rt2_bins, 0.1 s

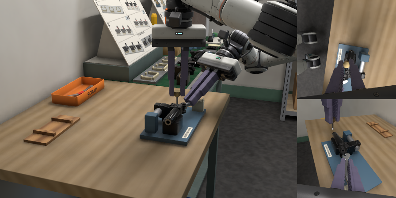R 468 -75 67, 59 57 -57, 70 -72 0, 8. L 507 47 136, 0 0 -100, 100 7 0, 16. Base. Camera 495 970 455, 9 -93 -35, -100 -9 0

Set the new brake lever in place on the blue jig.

0 128 131 128 128 128 128 254 128 128 128 128 128 128 238 128 128 128
